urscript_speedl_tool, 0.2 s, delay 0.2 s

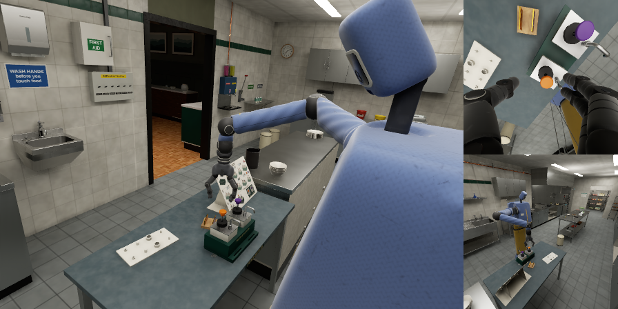R -4 634 1140, -1 100 -7, 100 0 -8, 82, tips 0 -53 177, 15 52 178, -15 52 178. Base. Camera 921, 3 34 94, 100 -8 0

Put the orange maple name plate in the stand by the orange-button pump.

speedl(in_tool([0.113, -0.104, 0.087, 0.21, -0.33, 1.24]), a=5)
rq_move(117)
set_thumb([0.000, 0.000, 0.000])
set_index([0.000, 0.000, 0.000])
set_middle([0.000, 0.000, 0.000])
set_base([0.000, 0.000, 0.00])
